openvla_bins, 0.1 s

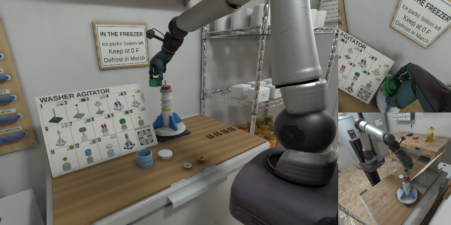R -59 -138 819, -11 97 22, -54 -25 80, 35, tips 15 12 125, 15 79 126, 6 45 62, -11 42 56, -22 42 51. Base. Camera 432, -4 -94 -33

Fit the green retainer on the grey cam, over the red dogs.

134 122 139 128 139 132 52 128 128 128 128 128 128 128 128 128 128 128 128 128 128 128 128 128 128
